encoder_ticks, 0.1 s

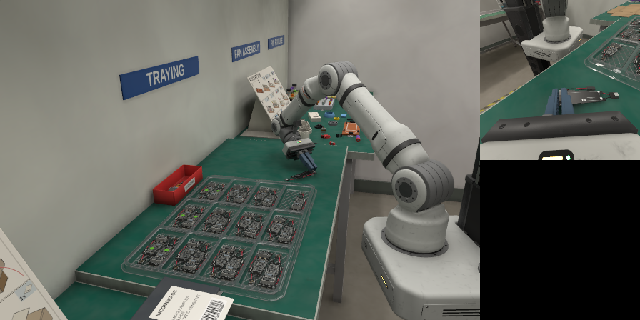R joints 61 50 82 0 109 0, 272 -383 900, -42 76 -49, 88 48 0, 6. Torso joints 430. Base. Camera 490 873 1410, 3 -93 -35, -100 -2 -3
2743,2618,2977,2048,3287,2050,6,430,0,0,2048

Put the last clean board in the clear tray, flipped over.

2744,2601,2986,2047,3264,2050,3,430,0,0,2048
